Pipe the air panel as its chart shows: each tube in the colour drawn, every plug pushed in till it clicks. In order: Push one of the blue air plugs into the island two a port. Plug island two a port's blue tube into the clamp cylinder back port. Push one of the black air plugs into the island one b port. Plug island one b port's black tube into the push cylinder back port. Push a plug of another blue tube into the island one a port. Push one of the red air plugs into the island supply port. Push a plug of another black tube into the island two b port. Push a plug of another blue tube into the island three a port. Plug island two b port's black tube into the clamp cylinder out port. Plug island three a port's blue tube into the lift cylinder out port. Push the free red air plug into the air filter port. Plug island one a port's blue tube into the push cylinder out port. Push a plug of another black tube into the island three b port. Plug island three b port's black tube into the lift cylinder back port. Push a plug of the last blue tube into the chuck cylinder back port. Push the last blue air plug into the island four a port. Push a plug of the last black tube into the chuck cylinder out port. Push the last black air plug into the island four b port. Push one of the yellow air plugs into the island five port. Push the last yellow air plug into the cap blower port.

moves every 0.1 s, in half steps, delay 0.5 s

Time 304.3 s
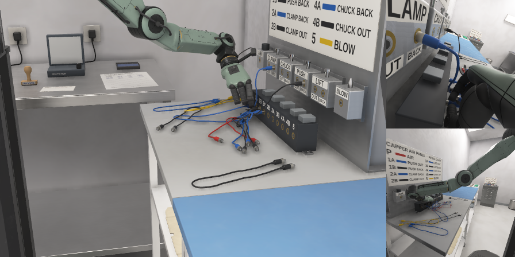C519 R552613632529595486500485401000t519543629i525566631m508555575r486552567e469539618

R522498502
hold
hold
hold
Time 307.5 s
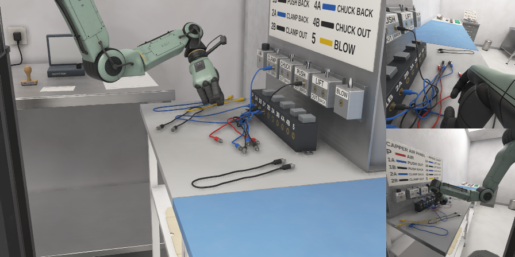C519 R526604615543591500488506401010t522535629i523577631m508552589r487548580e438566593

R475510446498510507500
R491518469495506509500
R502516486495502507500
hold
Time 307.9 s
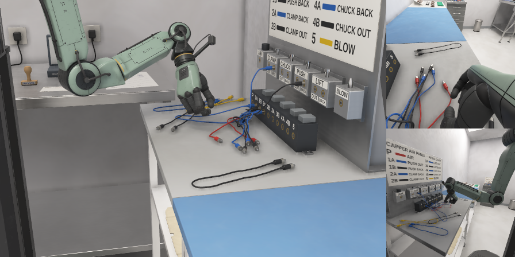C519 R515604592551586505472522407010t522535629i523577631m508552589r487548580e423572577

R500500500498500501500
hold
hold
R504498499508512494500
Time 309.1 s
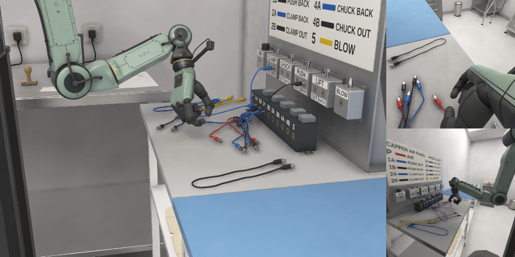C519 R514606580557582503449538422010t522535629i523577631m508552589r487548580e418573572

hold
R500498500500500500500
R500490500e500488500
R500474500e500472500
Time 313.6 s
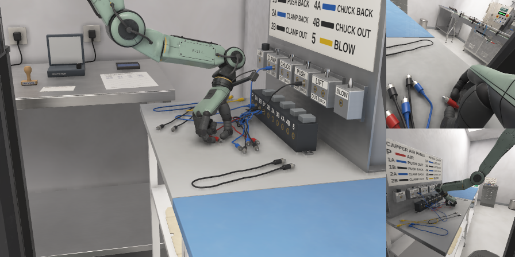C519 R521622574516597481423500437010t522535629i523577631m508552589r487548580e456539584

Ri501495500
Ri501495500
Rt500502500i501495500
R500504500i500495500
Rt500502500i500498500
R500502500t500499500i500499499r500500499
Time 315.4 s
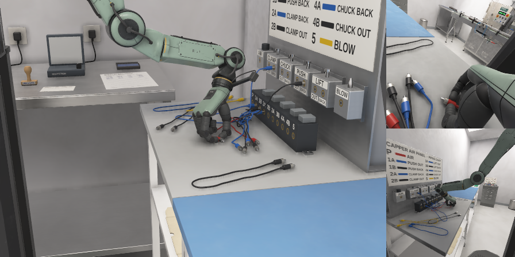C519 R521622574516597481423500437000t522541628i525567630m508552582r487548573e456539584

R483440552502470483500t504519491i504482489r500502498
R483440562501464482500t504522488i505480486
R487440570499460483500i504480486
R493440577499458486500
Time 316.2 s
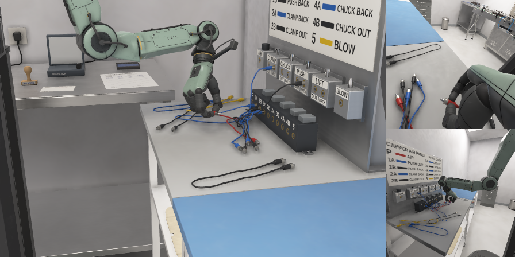C519 R518603587537592492443516420000t522542628i525566630m508554576r487552567e434547581

R524460581491468505500t504521488
R531466577491472508500t503517491i503483490m500500499
R535472575491474508500t502513494i502487493m500501498r500501499
R535474569491478508500t502510496i501490495
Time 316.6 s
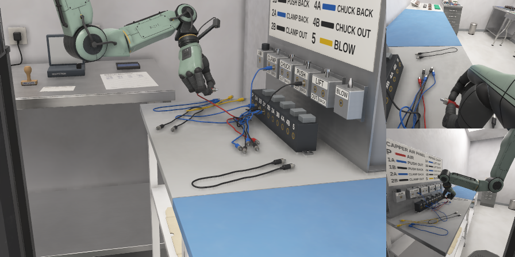C519 R517590605546589504473518405000t522543628i525566630m508554576r487552567e428549582

R532474562492480509500
R525480550493484508500i502490494m500499501r500499500
R513490526t503511495r500499501
Rt503510495
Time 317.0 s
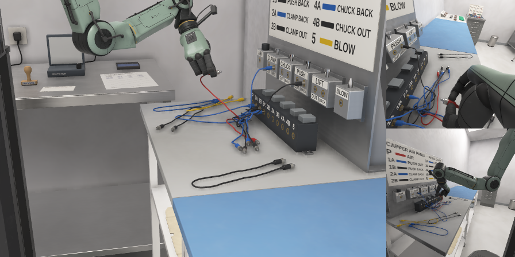C519 R522581623541591509498511401000t522542628i525566630m508554576r487552567e434546591

hold
hold
hold
R500504503
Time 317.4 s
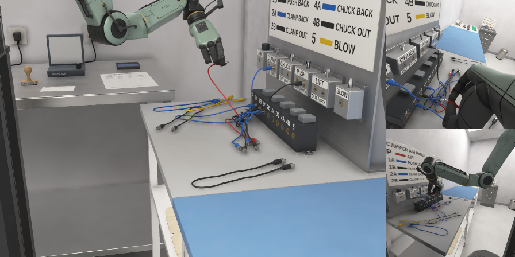C519 R528576637534594508512504401000t521542628i525566631m508555574r487553566e442540602

R500514503e501512502
R500526500e501528502
R502540499e500540500
R502550499e500542500
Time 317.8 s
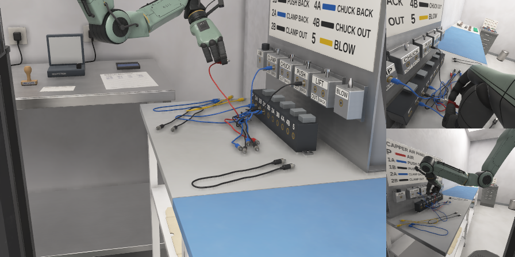C519 R529576638534594508513504401000t522542628i525566631m508554575r487552567e443540603

R500548500e499542498
R500542500e500540500
R500538500e500540500
R499540498e500540500
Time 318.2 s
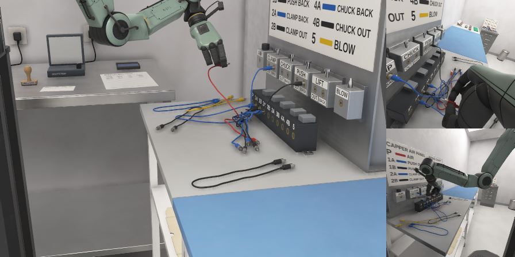C519 R528579638534594508513504401000t522542628i525566631m508554575r487552567e443543603

R499540498e500540500
R500538500e500540500
R500538500e500540500
R500538500e500540500
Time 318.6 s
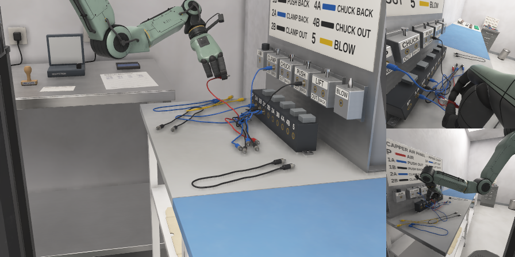C519 R529590638534594508513504401000t522542628i525566631m508554575r487552567e443552603

R500538500e501540502
R500530500e501540502
R500516500e501528502
hold
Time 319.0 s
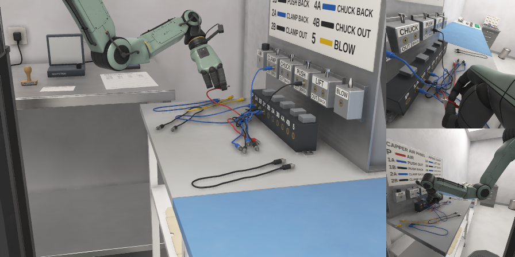C519 R529599638534594508513504401000t522542628i525566631m508554575r487552567e442561602

hold
hold
hold
R515506503491500502500
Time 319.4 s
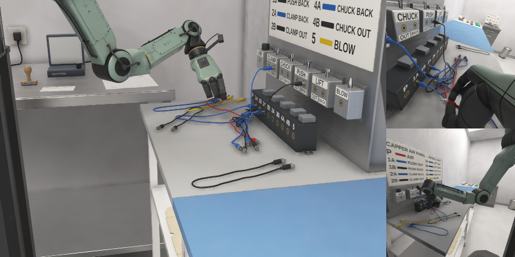C519 R529607638534594508513504401000t522542628i525566631m508554575r487552567e443570603

R532512508481504502500
R541514513477506503500
R541516513477504503500t503511495i502489493
R539514510480504501500t503513494i502487492
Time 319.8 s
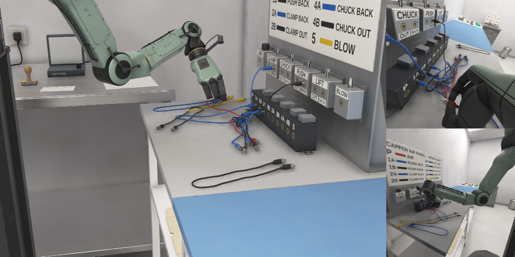C519 R529607638534594508513504401000t522542628i525566631m508554575r487552567e443571603

R538512508484502500500t503516492i502485490
R536512507487502500500t504519490i503482487
R531512506493502501500t504521489i503480486
R522508505t504522488
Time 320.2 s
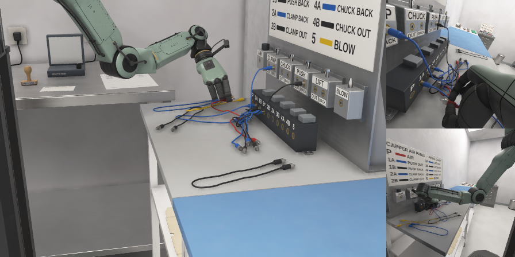C519 R534609639532595496510493401000t522542628i525566631m508554575r487552567e449566609

R510504502t504521489
Rt503517492i503484490r500500499
Rt503513494i503488493m500501498r500501498
Rt503509496i502490495m500501499r500501499
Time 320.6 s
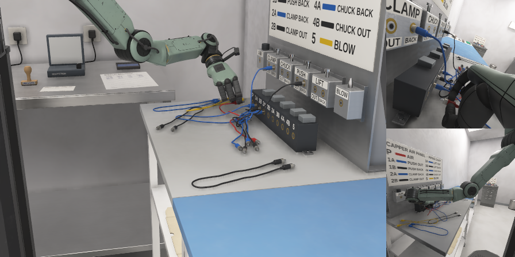C519 R543612640531593483508479403000t522542628i526566630m508554575r487552567e459555619

Ri499490494
Rt503510495i497490493m500499501r500500501
R502500499501502502500
R503498500507506505500i502491494r500499501
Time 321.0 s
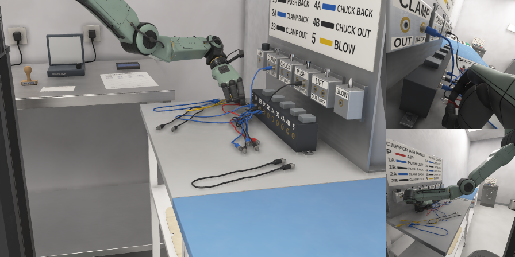C519 R546613641531593482508478403000t522542628i525566630m508554575r487552567e462551621

R504496502511508507500
R504498499511510507500
R503500500509510505500
R501500502505506503500
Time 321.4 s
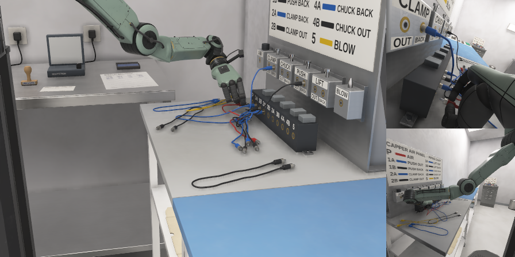C519 R546614641531593482508479403000t523542628i525566631m508555574r487553566e462551621

R500498500
hold
hold
R502500499500496500500
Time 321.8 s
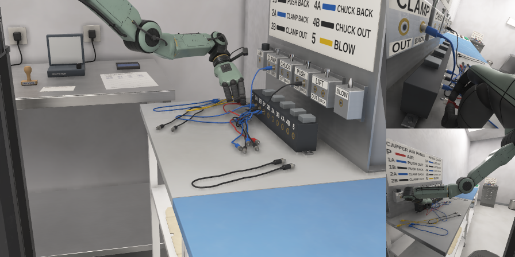C519 R546613641526596486503485401000t523542628i525566630m508554575r487552567e465549621

R506500498502486499500
R509498498502480499500
R509498498500480497500
R510498500500486497500
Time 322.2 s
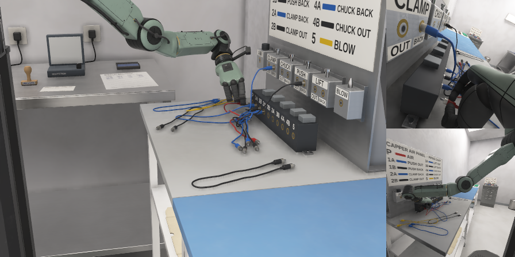C519 R546613642524596488501487401000t523542628i525566630m508554575r487552567e466548621

R508500501
R511502501500498500500t502512494i502489494m500500501
R511502501t502515493i503486492
R510502500t501517491i503484490
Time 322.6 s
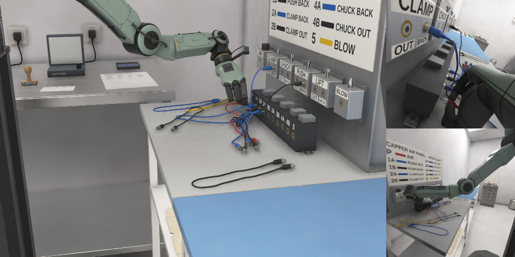C519 R547613641526596491509488401000t523542628i525566630m508554575r487552567e463552619

R507500499t502519490i504482489
Rt503521488i504480487
Rt503522488i504479486
hold
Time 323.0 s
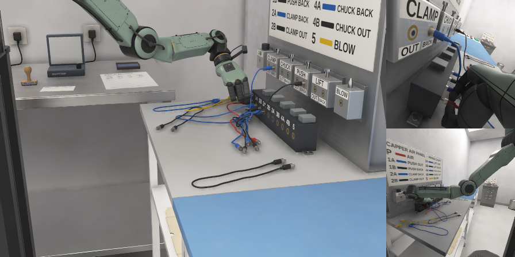C519 R549612642527596492516488402000t523542628i525566630m508554575r487552567e462554617

hold
hold
R507502502
R511502501
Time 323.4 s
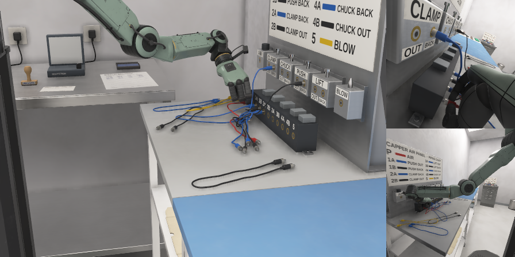C519 R550612642527596492516488402000t522542628i525566631m508554576r487552567e463553618

R515500503
R517500502
R518502503
R521502504
R524502504
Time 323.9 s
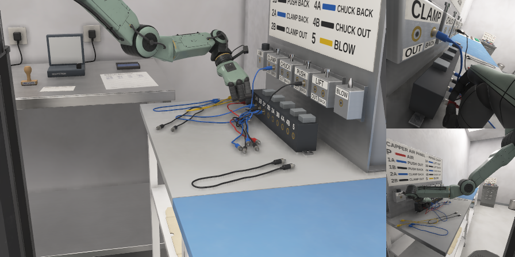C519 R550612642527596492516488402000t521543628i525566631m508554576r487552567e463553618

R521502504
R524500504
hold
hold
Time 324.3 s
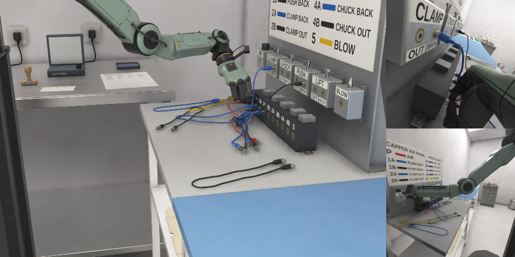C519 R551612642527596492516488402000t520543628i525566631m508554576r487552567e464551619

hold
R511502501
R503502500i505478485
R503502500t506516492i503485490m500499503r500499503
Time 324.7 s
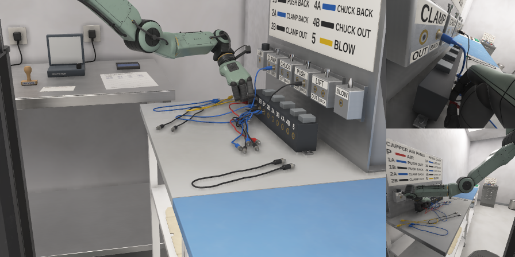C519 R552612643527596492516487402000t518543628i525566631m508554576r487552567e466549620

Rt504504497i500498496m500499507r500497507
R504500499t504495500i499508499m500498510r500499509
Rt503494501i498510500m500499509r500499507
Rt503494502i499510501m500498505r500499506
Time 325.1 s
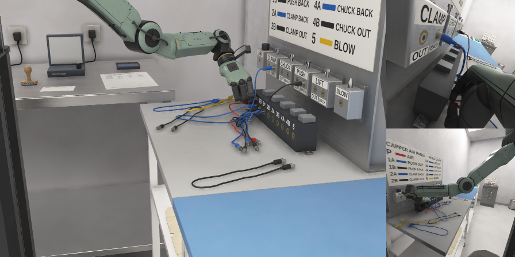C519 R552612643528596492516488402000t518543628i525566631m508554576r487552567e465550619

Rt501496501i499508501m500500503
R499504498t500499500i499506501m500501502
Ri499503501
Rt499501500
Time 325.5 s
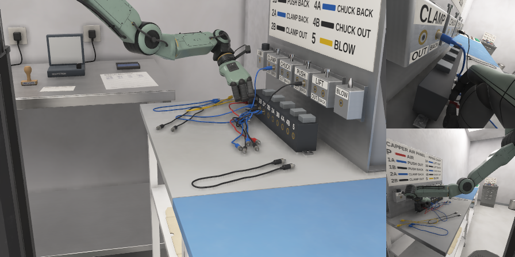C519 R552612643528596492516488402001t521541627i524570629m508552584r487550575e465551619

Ri499501501
Ri500500501
hold
R499502498502500499500t500499500
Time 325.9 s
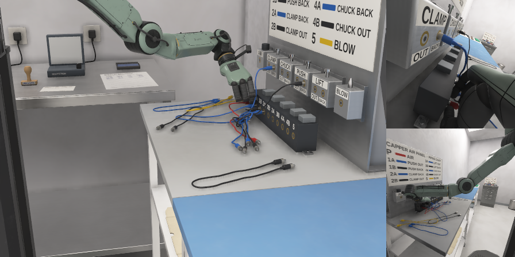C519 R553612643527596492516488402009t523536629i524578630m508552589r487548579e465550619

R492492496508500494500
R484482493511502488500
R473476486513502487500
R458478477514504489500i500499500
R448484470514508492500
R441490462514510492500
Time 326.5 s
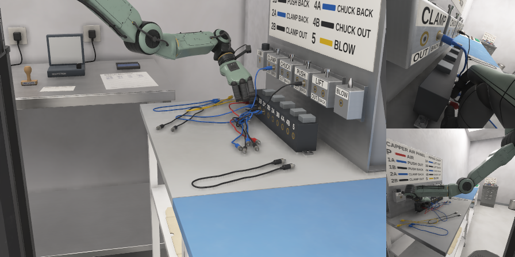C519 R553612643528596492516488402009t522537629i523578631m508552589r487548579e465551619

R435494455515512493500
R430496446519516495500
R444498427529528492500
R464502408538540490500
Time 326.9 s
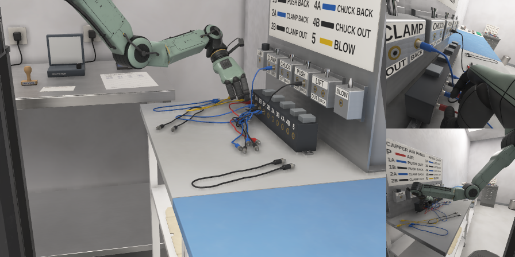C519 R547607640536593501514496401010t522536629i523578631m508552589r487548579e455562611

R487504392542550492500
R507504384543558493500
R517502384541562490500
R518502385537562488500
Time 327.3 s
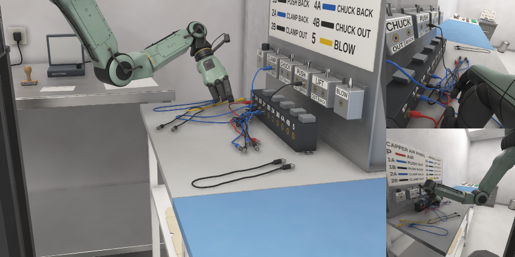C519 R533605630541591510505509400010t522536629i523577631m508552589r487548579e443572599

R518502385533562486500
R521502388527562486500
R524504396518556488500
R529506405511548494500
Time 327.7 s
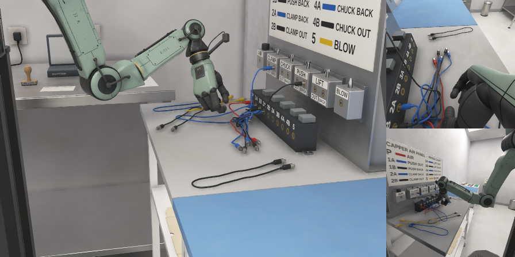C519 R530605608553582520472540413010t522536629i523577631m508552589r487548579e436578584

R531508424502532506500
R530506445498518517500
R519504472498508514500
hold
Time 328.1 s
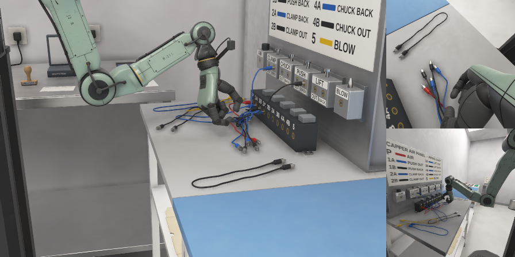C519 R535605583569571511443563448010t522536629i523577631m508552589r487548579e435579576

hold
hold
hold
hold
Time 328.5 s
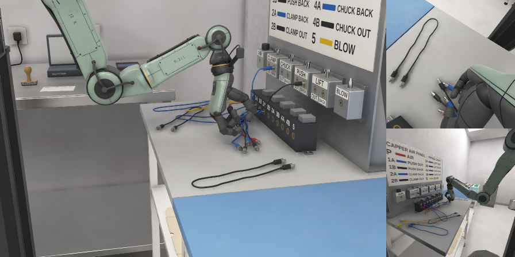C519 R542607565568573497430563467010t522536629i523577631m508552589r487548579e444577573

hold
R502500499
hold
R501500502
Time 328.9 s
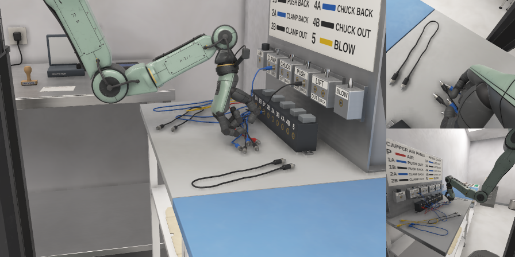C519 R542607564566575496428562468010t522536629i523577631m508552589r487548579e446576573

hold
R500500500
R500496500
R500482500e500482500
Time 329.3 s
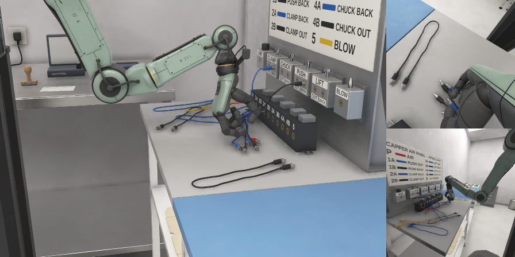C519 R543607564566575496428562468010t522536629i523577631m508552589r487548579e446576573

R500464500e500464500
R500454500e500456500
R499454498e501458502
R500456500e500460500
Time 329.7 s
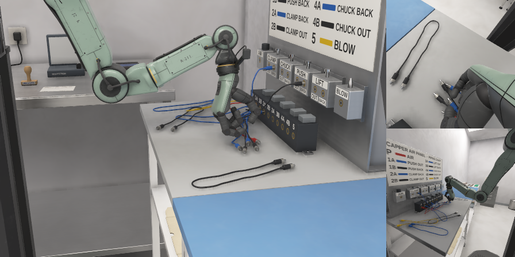C519 R543607564566575496428562468010t522536629i523577631m508552589r487548579e446576573

R500468500e497462500
R500486500e497476500
hold
hold
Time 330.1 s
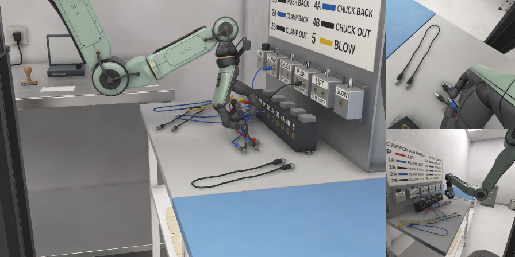C519 R543600564566575496428562468010t522536629i523577631m508552589r487548579e446570573

hold
hold
R505518506498500510500
R510538510496500521500
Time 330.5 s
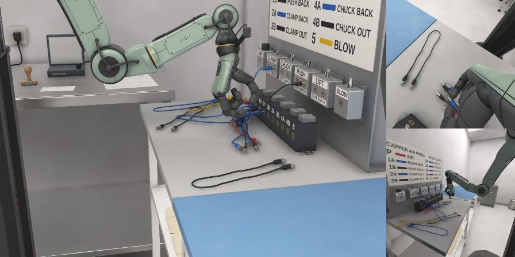C519 R543594564566575496428562468010t522536629i523577631m508552589r487548579e446562573

R513548507496500527500
R514550504496500524500
R509542498498500517500
R505530493499500508500
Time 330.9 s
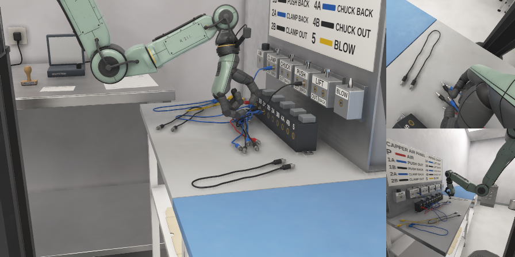C519 R543594564565575495428561468010t522536629i523577631m508552589r487548579e446562573

R501514494
hold
hold
R500500500
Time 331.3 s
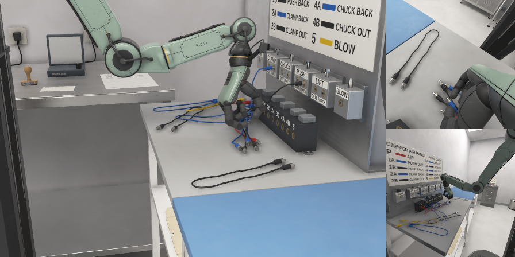C519 R545605565551586493418546466010t522536629i523577631m508552589r487548579e455558574

hold
hold
hold
R497498500
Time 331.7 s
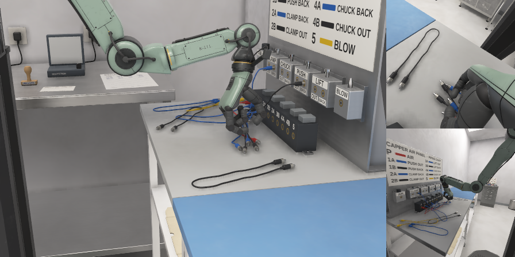C519 R545608564549587493417544466010t522536629i523577631m508552589r487548579e457557574

hold
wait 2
R505508493501500507500t500501500i500499499
R507514487498500514500
R510518484496500521500
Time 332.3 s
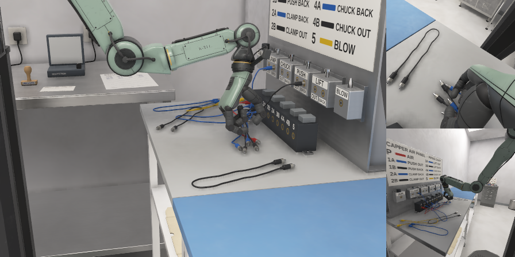C519 R545608564549587493417544466010t522536629i523577631m508552589r487548579e457557574

R511522481496500524500
R510518484496500524500
R507516489497500525500
R507514492497500525500
R505516493498500517500
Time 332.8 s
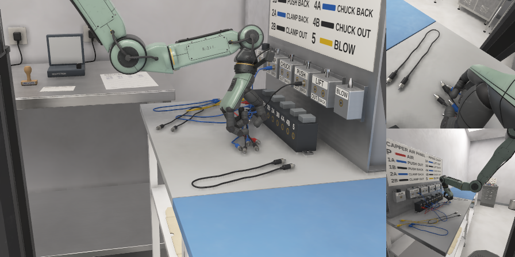C519 R546610563545589492415540466009t522536629i523577630m508552589r487548579e460555574

R503522497499500508500
R501520502
R505508503
R512506506i500500501
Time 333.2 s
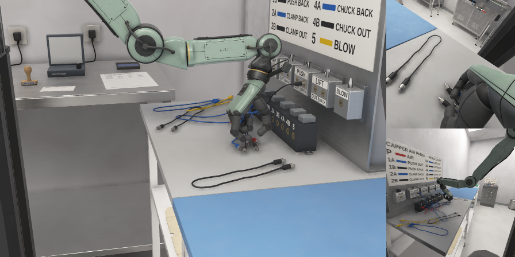C519 R547615559527596489409522465009t522537629i523577630m508552589r487548579e473547574

R522506508
R526510510
R523514510
R512516506i499501502
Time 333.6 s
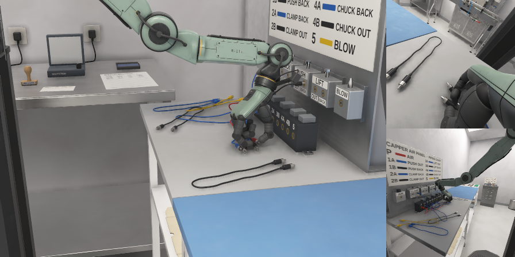C519 R548619558518598488407513464008t522537629i524576630m508552589r487548579e481540574

R506518501i499503504
Ri498504505
Ri498506506
Ri498508506
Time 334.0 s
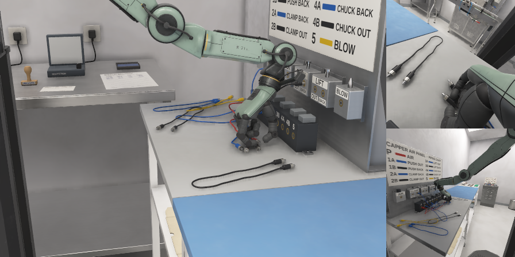C519 R551619560518598488407513464008t522537629i524575630m508552589r487548579e487534575

Ri498509507
hold
Ri497510508
R498514501i497511508
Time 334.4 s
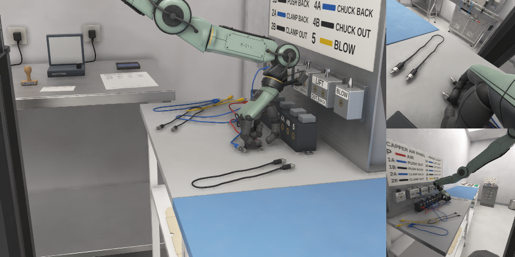C519 R553619560518598488407513464006t522537629i525572627m508552589r487548579e490529576

R497510500i497512508
R494508499i497512508
R494506499
hold
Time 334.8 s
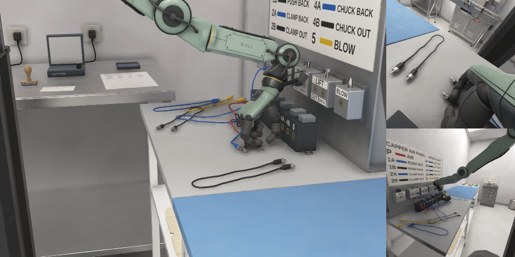C519 R553619560519598488408513464006t522537629i524572627m508552589r487548579e490530576

Ri498508505
Ri500499499
Ri501494496
R500500500i501493495
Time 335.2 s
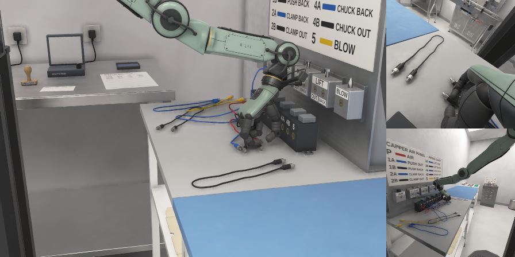C519 R552618560518598488407513464008t522537629i523577631m508552589r487548579e488532576

Ri501494496
hold
hold
hold
